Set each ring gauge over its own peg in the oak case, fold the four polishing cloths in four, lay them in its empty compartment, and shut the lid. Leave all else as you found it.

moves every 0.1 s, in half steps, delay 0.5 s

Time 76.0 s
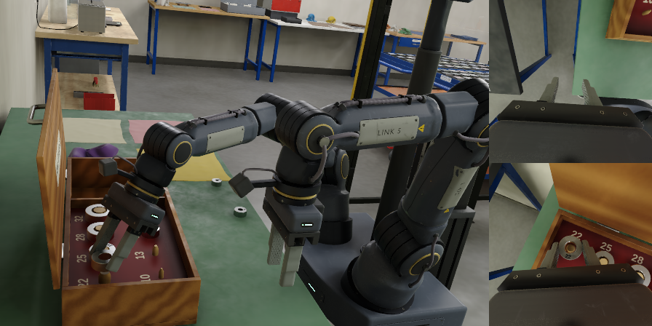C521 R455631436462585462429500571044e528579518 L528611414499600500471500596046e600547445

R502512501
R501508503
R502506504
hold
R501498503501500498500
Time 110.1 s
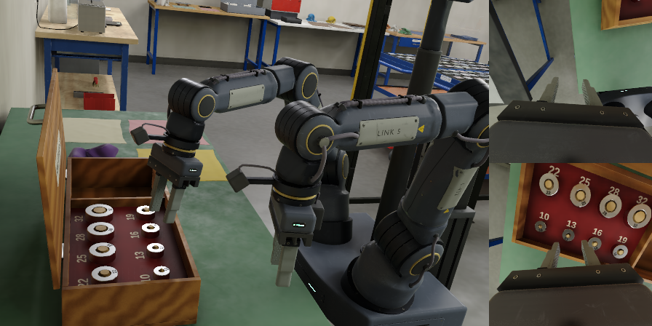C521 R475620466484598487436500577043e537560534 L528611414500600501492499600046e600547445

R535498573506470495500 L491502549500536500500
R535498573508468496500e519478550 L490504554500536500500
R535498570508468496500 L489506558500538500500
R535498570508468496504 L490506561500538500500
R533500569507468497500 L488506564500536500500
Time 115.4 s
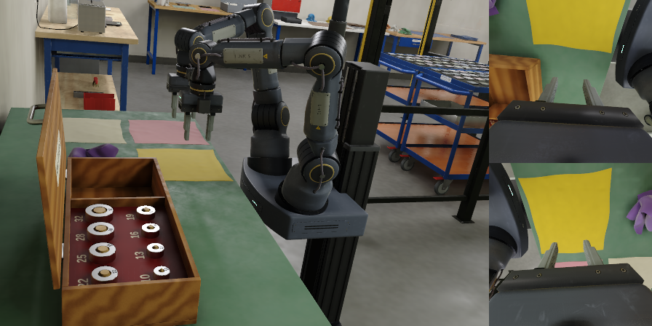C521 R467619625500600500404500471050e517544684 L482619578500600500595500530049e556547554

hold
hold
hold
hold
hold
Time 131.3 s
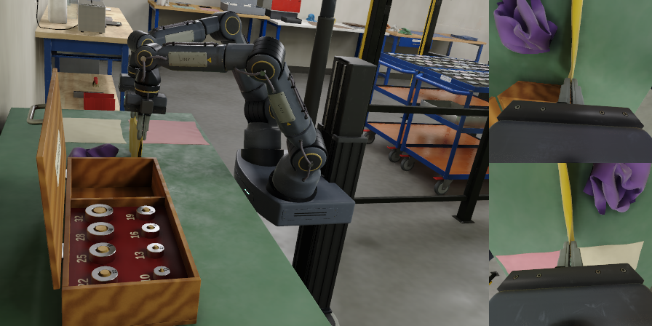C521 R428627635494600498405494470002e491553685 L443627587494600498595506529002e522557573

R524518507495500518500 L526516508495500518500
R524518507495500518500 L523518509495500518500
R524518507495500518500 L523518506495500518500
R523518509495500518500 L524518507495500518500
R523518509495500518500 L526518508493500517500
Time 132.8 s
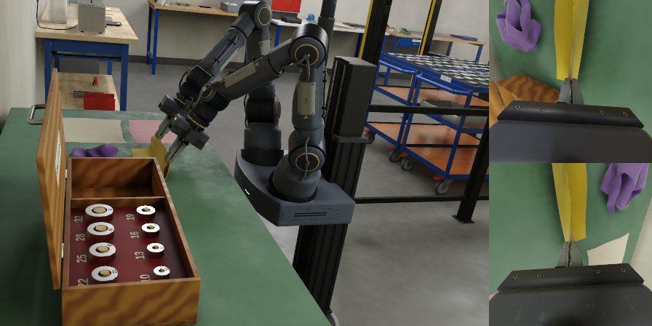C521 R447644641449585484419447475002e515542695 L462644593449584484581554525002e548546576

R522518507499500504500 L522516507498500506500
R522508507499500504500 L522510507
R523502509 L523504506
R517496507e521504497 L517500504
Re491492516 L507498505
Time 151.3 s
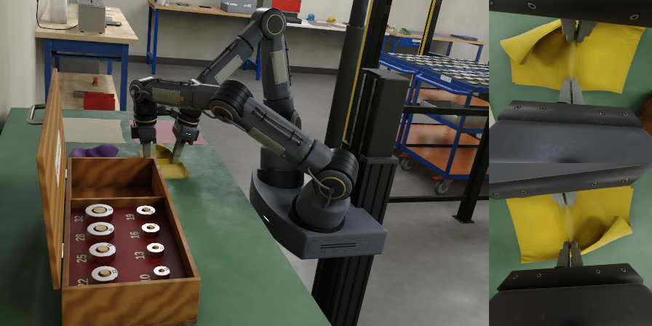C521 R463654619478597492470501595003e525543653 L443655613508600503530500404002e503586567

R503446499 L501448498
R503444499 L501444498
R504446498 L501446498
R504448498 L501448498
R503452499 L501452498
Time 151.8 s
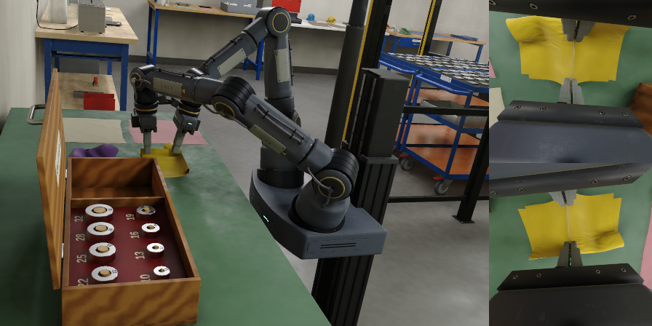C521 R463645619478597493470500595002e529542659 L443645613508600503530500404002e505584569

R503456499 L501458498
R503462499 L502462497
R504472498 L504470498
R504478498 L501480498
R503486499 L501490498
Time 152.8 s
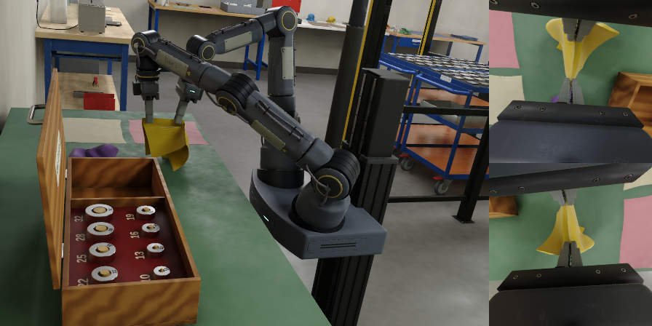C521 R463621619478597493470500595002e535543670 L443621613508600503530500404002e506584578

hold
hold
hold
hold
hold
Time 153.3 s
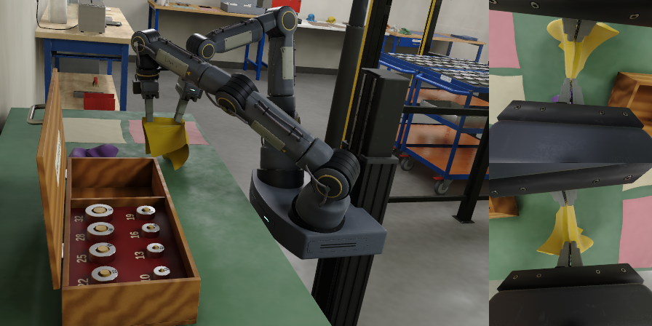C521 R463620619478597493470500595002e535543670 L443621613508600503530500404002e506584579

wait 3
R506504495 L505504493
R508510491 L507510490
R512514486 L509512487
R513516485 L512514486
R514520483 L514520483
R516522480 L516524480
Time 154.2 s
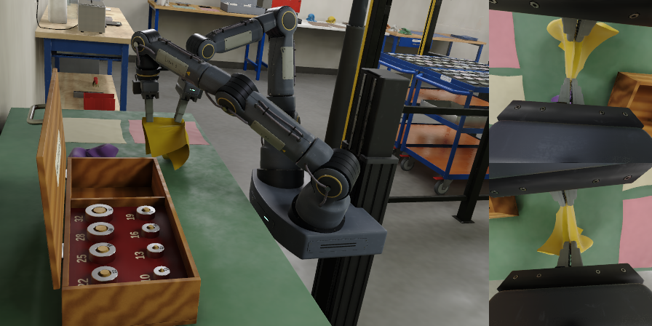C521 R463621619478597493470500595002e535543670 L443621613508600503530500404002e506584579

R517526478e500496476 L517526475
R519528476 L517526475
R520530475 L519528476
R521532476 L520532475
R521532476 L520532475
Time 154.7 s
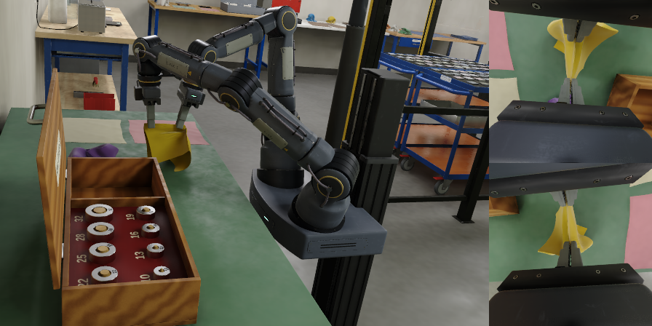C521 R465624617478597493470500596002e535542668 L445625611508600503530500404002e508578570

R520532475 L520532475
R521532473 L519532472
R520532475 L518530474
R520530475 L520530475
R520528478 L517528478
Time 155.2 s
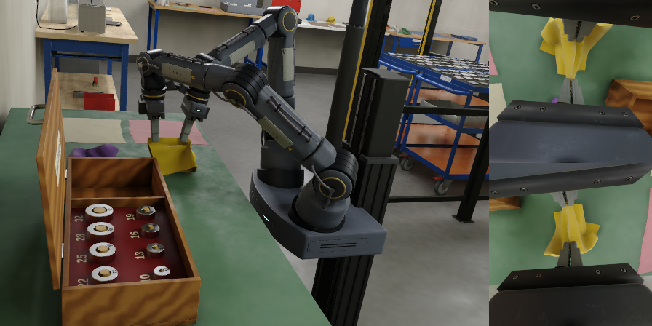C521 R470634610478597494470500595002e534542661 L450634604508600503530500404002e511573559

R518526481 L516526480
R515524481 L515524481
R514522483 L512522482
R512518486 L511518483
R511514488 L511514488
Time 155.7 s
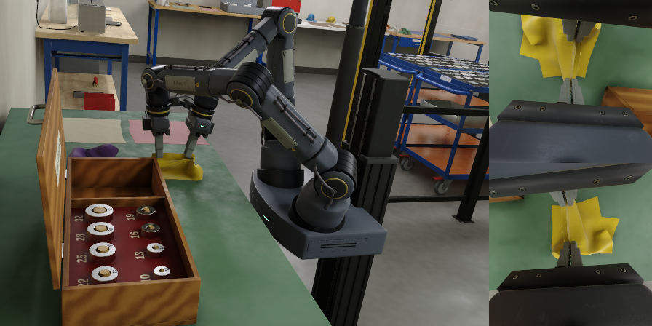C521 R474642603478597494470500596002e533541653 L454642597508600503530500404002e513570551

R510510492 L508510491
R507506497
hold
R503500499
hold
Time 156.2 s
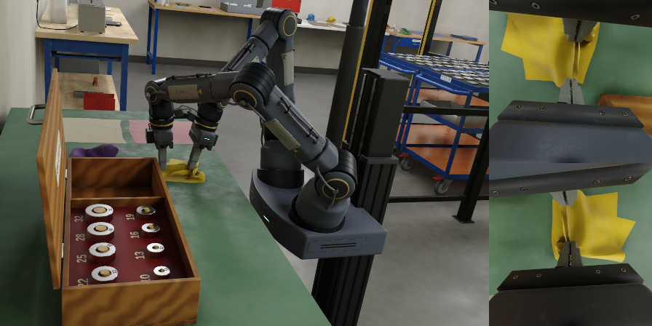C521 R478650598478597494470500595002e532542646 L459650592508600503530500404002e515569546

R503498499500500500518 L500498500500500500518
R502498501
hold
hold
L503500499
hold
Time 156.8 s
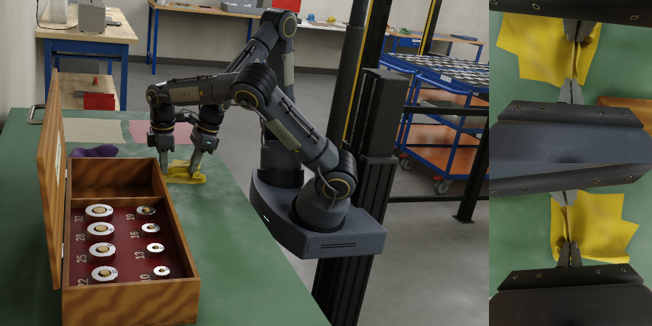C521 R479651596478597493470500595002e532542644 L459652590508600503530500404002e515569545

hold
hold
L502496501
R503490499e501492496 L502488501e498496496
R503476499e501476496 L502476501e496482495
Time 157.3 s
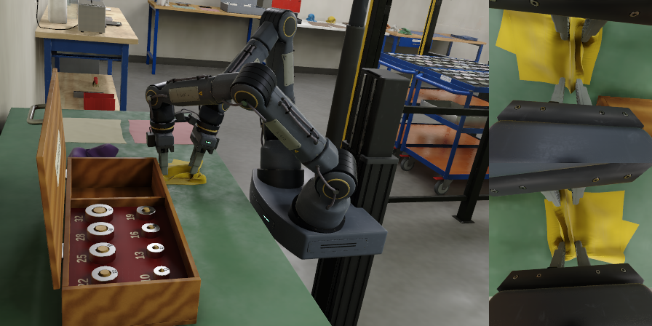C521 R479651597478597493470500595020e532542644 L459652590508600503530500404020e515569545

R502460501e499462497 L503462499e498466499
R502450501e501458503 L503450499e500456500
R503444499e503456507 L503444499e502456501
R501454498e500458500 L502452501e500460500
R500458500e499460497 L502458501e499460502
R502460501e499460497 L500462500e497462501
R502458501e498460499 L502458501e497460501
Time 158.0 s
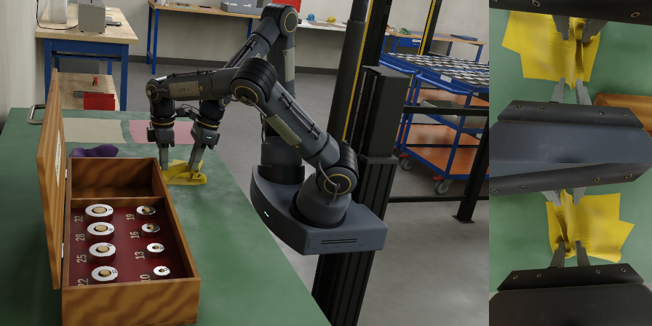C521 R479646597478597493470500595020e532538644 L459647590508600503530500405020e515565544

R502468501e496462492 L503466499e497464501
R503480499e493470488 L503480499e496474499
hold
hold
hold
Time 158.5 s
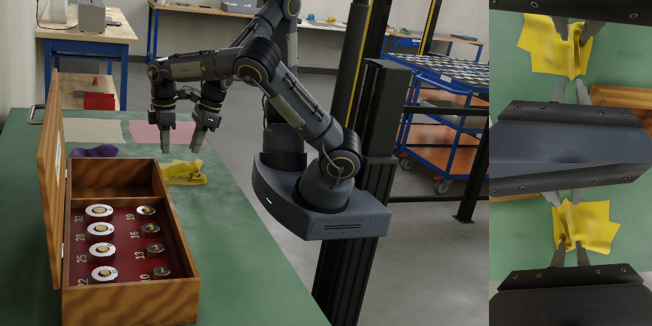C521 R479633596478597493470500595020e533526645 L459634590508600503530500404020e515553545

hold
R502498501
R499498504 L502498497
R498498513 L505498493
R497498522 L506498487
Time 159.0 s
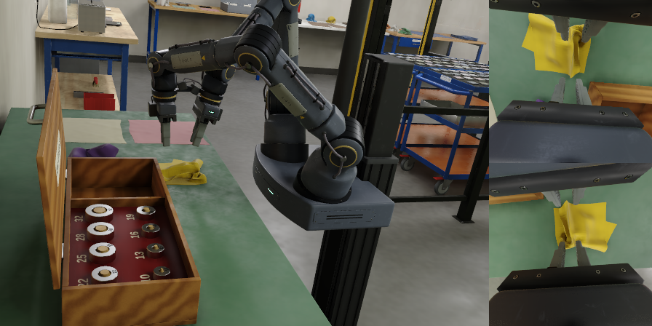C521 R479629596478597493470500595020e532520643 L459629590508600503530500404020e515547544

R494500530 L507500483
R491500538500498500500 L509500480500498500500
R489498541500494500500 L510498475500494500500
R489498544501488498500 L511498474499488502500
R489498544501484498500 L511498474499484502500
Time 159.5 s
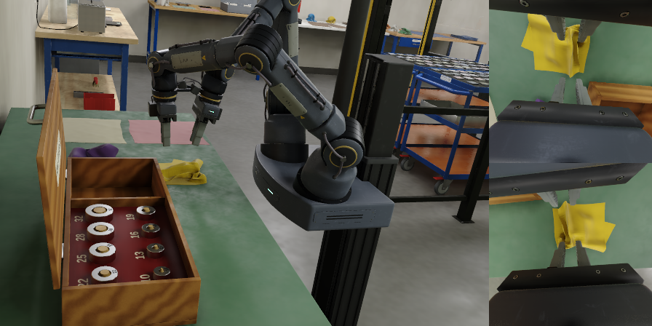C521 R479629598478597493470500595020e532520645 L460629590508600503530500404020e515547544

R488498543501482498500 L510498475500482500500
R490498539501480498500 L509498477500480500500
R493500532501476498503 L506498480499476502503
R496498524501474498500 L506498485499474502500
R497498515501472498500 L506500492499472502500
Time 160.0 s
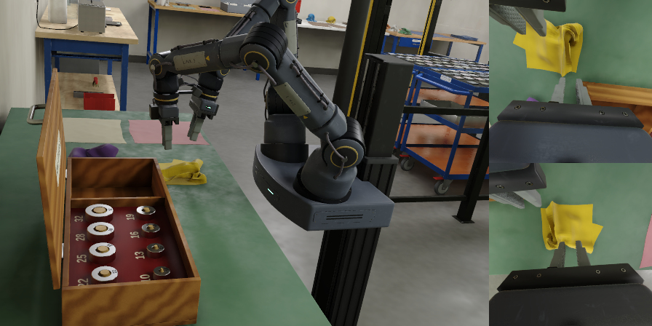C521 R476629608479598492465500594020e531519653 L462629583508600503534500406020e518545540

R500498507502470497500 L502498497499468502500
R502498501504468498500 L503498499499468502500
R503498499503466499500 L503498499499466502500
R500500500502466497500 L503498499499464502500
R494502498502464497500 L502496501497464501500
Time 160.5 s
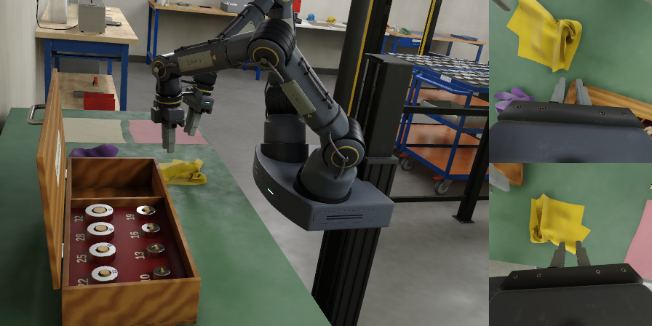C521 R473629618483598489446500584020e529520662 L463629578506600504553500415020e522542537

R491504496504462498503 L502496501497464501503
R489504495503462499500 L504494501499462502500
R486506495503462499504 L507494500499462502504
R483508493503464499500 L506494502497464501500
R478510493503464499500 L504494501497464501500
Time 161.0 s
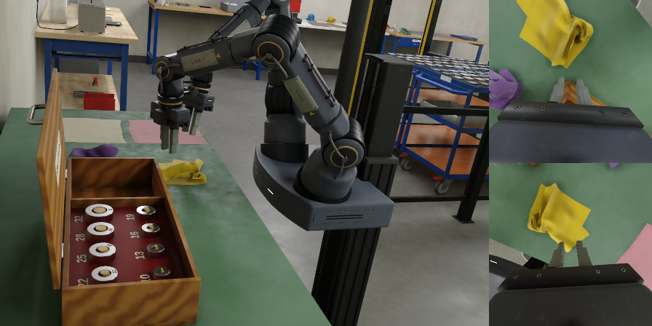C521 R473629618488598487425500566023e526521664 L463629577504600504575500434023e524540538

R478510493504464498500 L506492502499464502500
R478510493503466499500 L507490500499466502500
R477510491503468502503 L507490500497466501500
R477508494504470501500 L506492502498468499503
R480508494503470499500 L506494502498472499500
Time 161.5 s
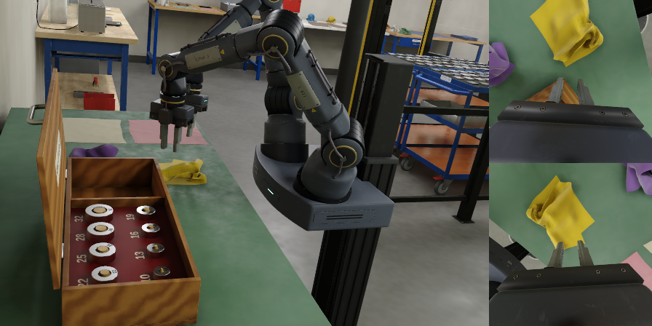C521 R469630617495599487407500536027e520523660 L464628577501600503593500464027e526537541

R482508495502474501500 L506494502497474501504
R483508496502476501500 L506492502497476501500
R486506495502478501500 L504494501500480500500
R489504495502480501500e489508485 L504496501500480500500
R495502497502484501500e493504488 L504498501498482499500
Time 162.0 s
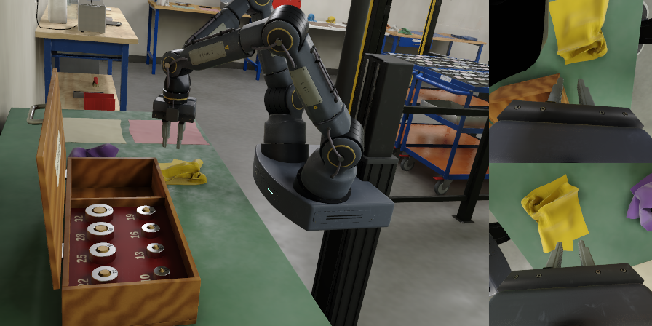C521 R462634615500600490400500500030e511526656 L465626578500600502600500501027e529535544

R501500498502488501500 L503498499498488499500
R502498501502492501500 L503498499500492500500
hold
hold
R503498499500500500500
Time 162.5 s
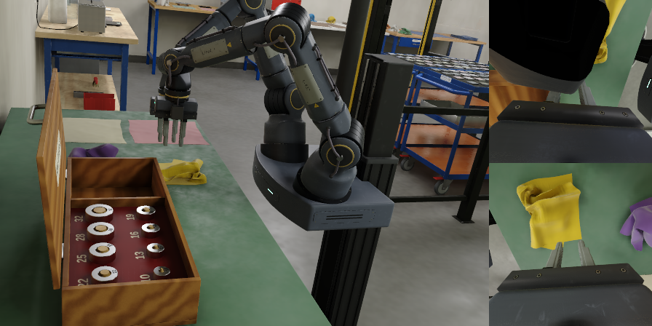C521 R457636614502600492403500477030e506528653 L466625578500600500597500523031e530533546

hold
R500504500
R500512500502500501500
R500520500504500501500
R502530501504500501500
R499536502506500502500
R499540502506498502500
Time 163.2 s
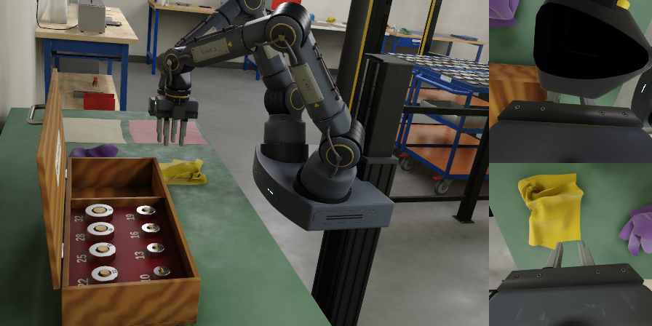C521 R457636613502600493404500471030e506529653 L466625578500600500596500529031e530533547

R500540500505498503500
R501538503503500502500
R502532501
R502524501
R502520501
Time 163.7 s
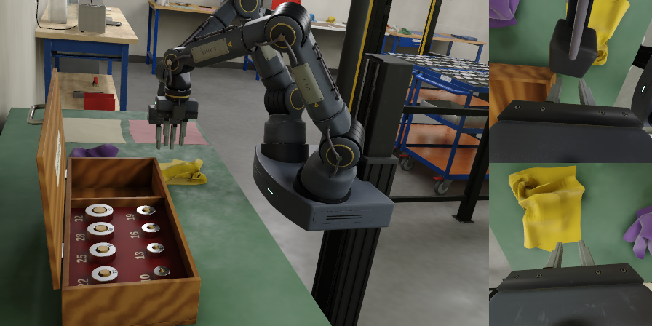C521 R456642614502600496404500471030e502531649 L466625578500600500596500529031e530533547

R501514498
R501508498
R503506499
R502506501
R502504501
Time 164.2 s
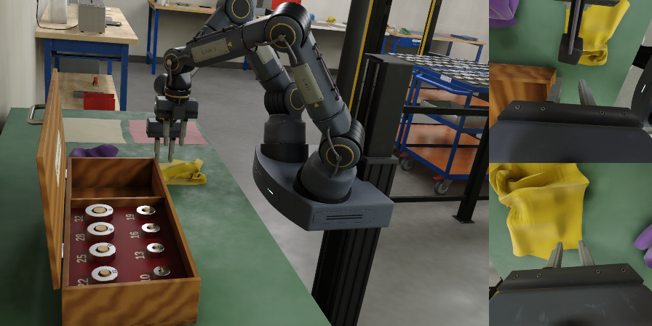C521 R456653614500600500405500470030e497535644 L466625578500600500596500529031e530533547

hold
hold
R502504501502500501494
hold
hold
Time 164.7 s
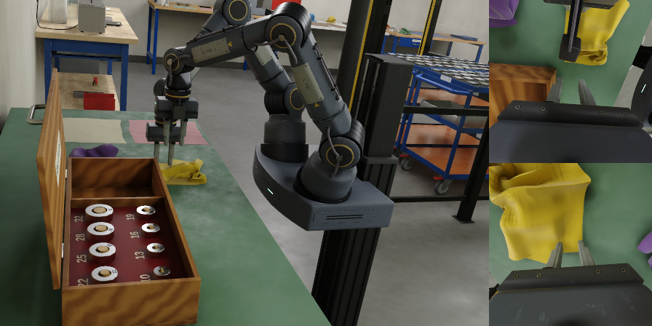C521 R456656614501600499405500470030e496536643 L466625578500600500596500529031e530533547

hold
hold
hold
R502504501499500502493
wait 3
R500504500500500500493
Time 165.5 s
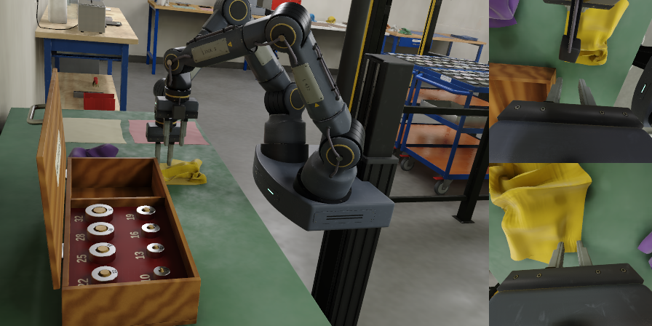C521 R456656614501600500405501470024e496536643 L466625578500600500596500529031e530533547

hold
hold
hold
R502504501501500503496
hold
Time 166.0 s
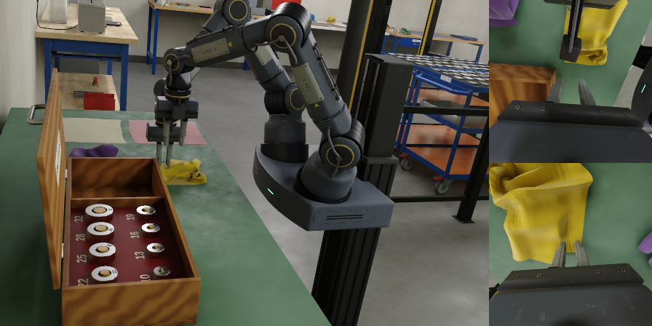C521 R456656614501600500405501470011e496536643 L466625578500600500596500529031e530533547

hold
hold
R500504500500500500495
hold
hold
hold
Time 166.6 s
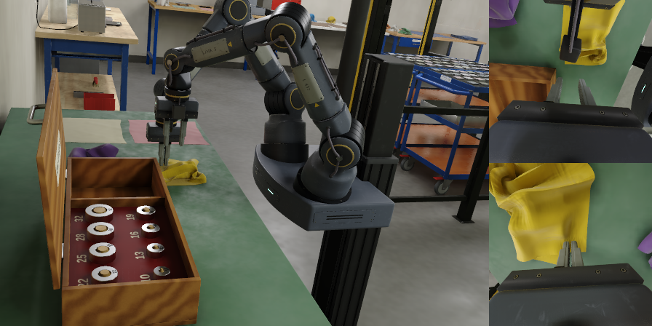C521 R456656614500600500405500470004e496536643 L466625578500600500596500529031e530533547

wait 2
R502498501
R502492501
R500486507
R498480513
R496482519
R494486523
R492492529
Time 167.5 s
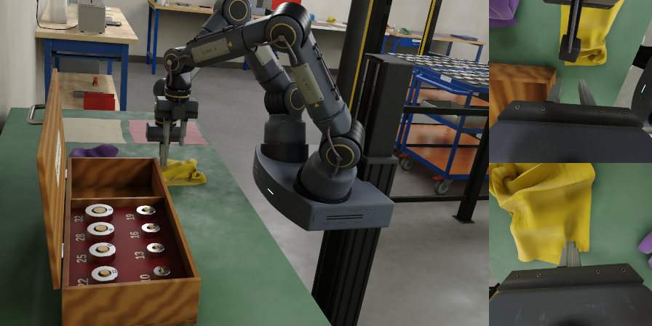C521 R456656614501600500405501470000e496536643 L466625578500600500596500529031e530533547

R492496533
R492498533
R492498536
R492498536
R492500533
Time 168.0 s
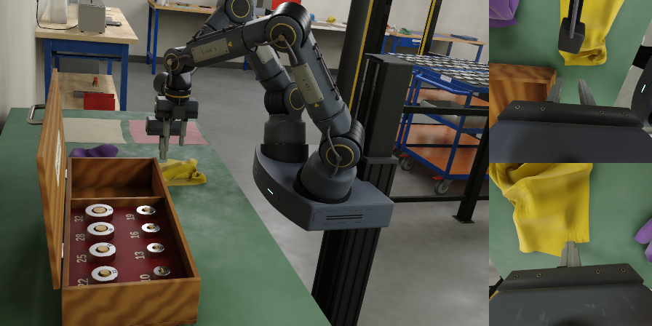C521 R454652618500600500405500470000e498534647 L466625578500600500596500529031e530533547

R492500529
R495498525
R495498521
R497498515
hold
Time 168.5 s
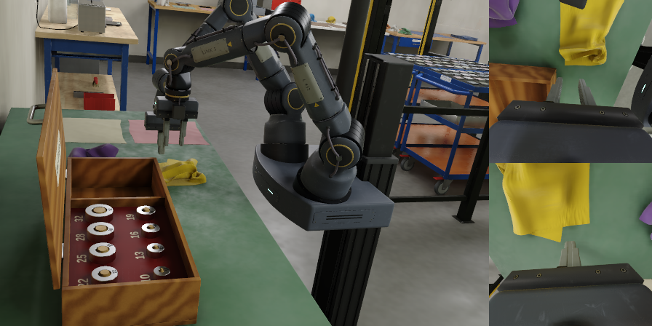C521 R452651628500600500405500470000e498534653 L466625578500600500596500529031e530533547

hold
hold
hold
hold
hold
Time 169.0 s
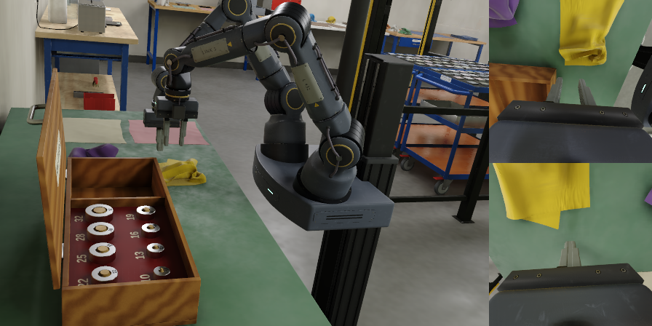C521 R450651634500600500405500470000e497534656 L466625578500600500596500529031e530533547

hold
R501492491497500501510
R502484482496500499509
R504482473496500499500
R504484466496500499515
R504488462494502498500
R504496459492502497514e493504485
R503498456492500497500e491506484
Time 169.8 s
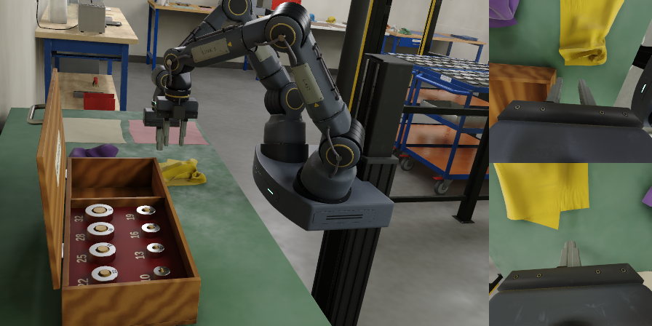C521 R449650633500600499405500470000e497534657 L466625578500600500596500529031e530533547

R502498458492500497505e491508489
R504500462492500497500
R504500466493500500503
R502504472494500501500
R504512481496500499500
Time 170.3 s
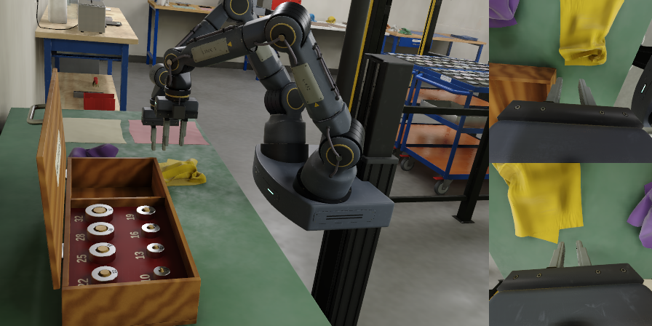C521 R450647623502600493404500471022e498534655 L466625578500600500596500529031e530533547

R502518489
R502520497
R503520499
R502516501
R502512501
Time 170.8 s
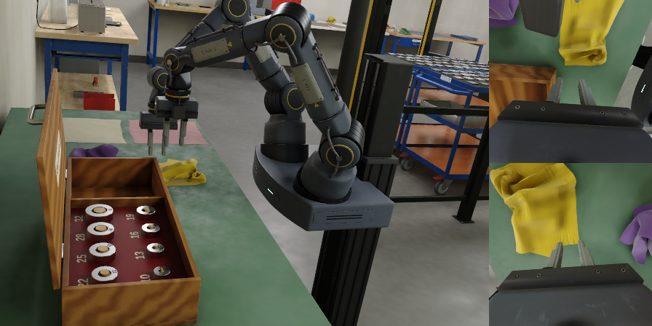C521 R450648614504599487404500471030e496535652 L466625578500600500596500529031e530533547

R503510499
R503508499
R500508500
hold
R502504501
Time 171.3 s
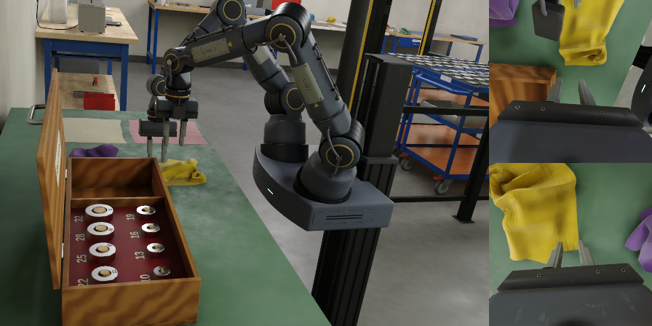C521 R450654613504599486404500471030e493538651 L466625578500600500596500529031e530533547

hold
hold
R502504501500500500490
R502504501500500500490
R502504501500500500490
R502504501499500502497
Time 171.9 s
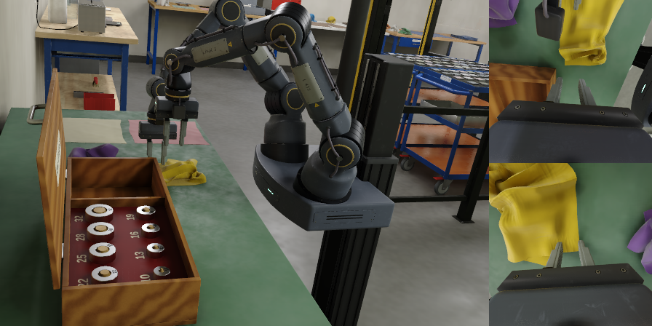C521 R450655613504599486404500471030e492539650 L466625578500600500596500529031e530533547

hold
hold
hold
R503504499501500498492
hold
hold
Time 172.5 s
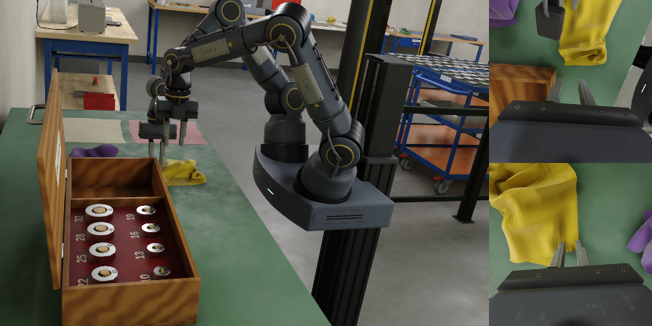C521 R450655613504599486404500471020e492539651 L466625578500600500596500529031e530533547

hold
R503504502500500500492
hold
hold
hold
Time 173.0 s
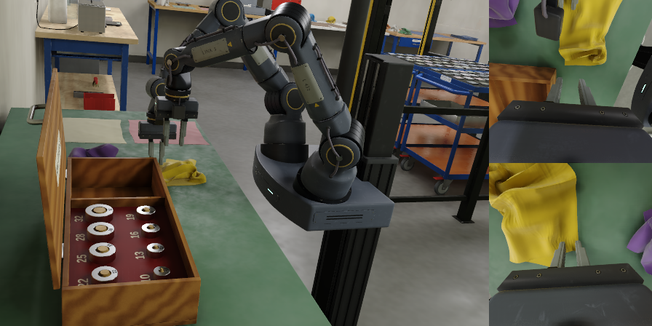C521 R450655613504599486404500471015e491539650 L466625578500600500596500529031e530533547

R503504499500500500495
hold
hold
hold
R502500501
R503494502
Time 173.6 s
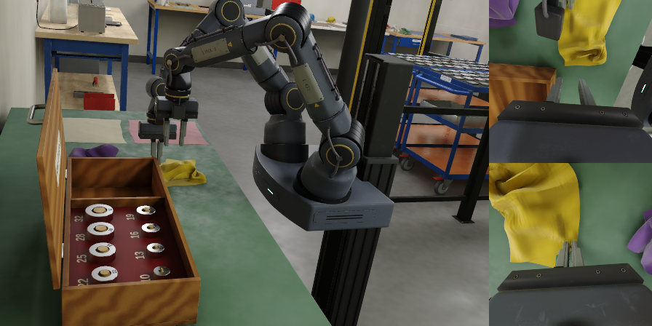C521 R450655613504599486404500471005e491539650 L466625578500600500596500529031e530533547

R503488507
R501486513
R499486519
R497488522
R495492528
R496498531
R495498535
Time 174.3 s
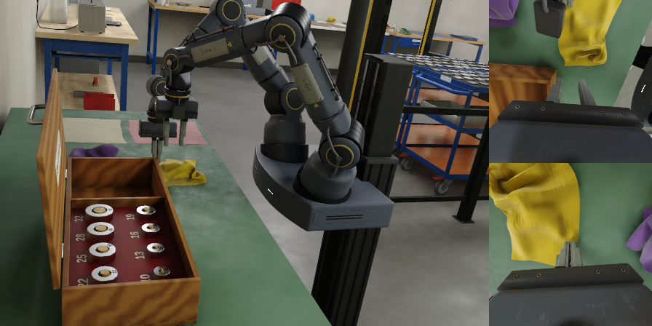C521 R450654614504599486404500471002e492538651 L466625578500600500596500529031e530533547

R496498538
R496498541
R495500540
R496500538
R496498538
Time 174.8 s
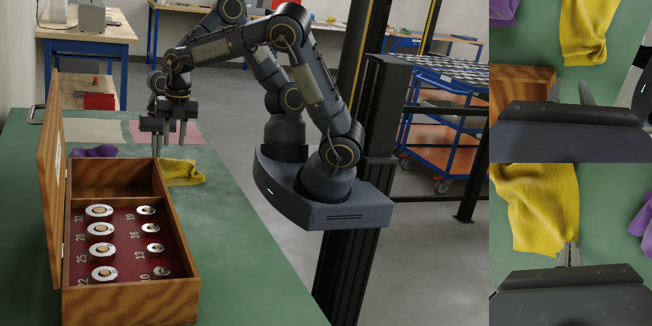C521 R449652620504599486404500471002e493537656 L466625578500600500596500529031e530533547

R495498535
R496498534
R497498529
R497498525
R498498518
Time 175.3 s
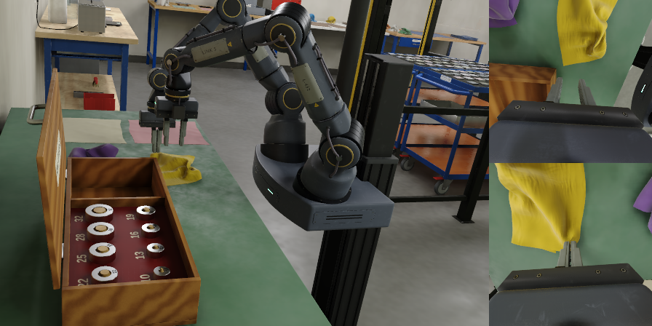C521 R447652632504599486404500471002e494537662 L466625578500600500596500529031e530533547

R498498513
R500498507
hold
hold
L497510505502500501500
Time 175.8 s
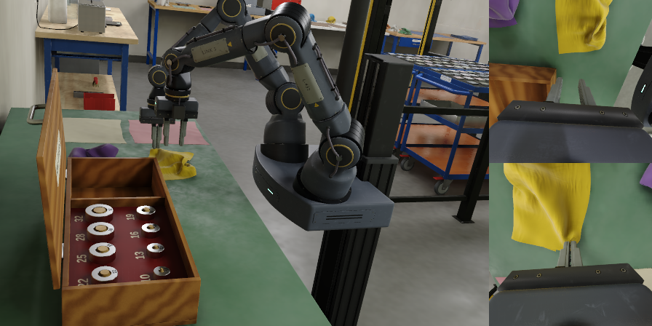C521 R445652641504599486404500471002e494537666 L466625578500600500596500529031e530533547

R503500499 L492522512503500502500
L488532518504500501500
L483542525506500502500
L481550528508500503500
L481554528508500503500
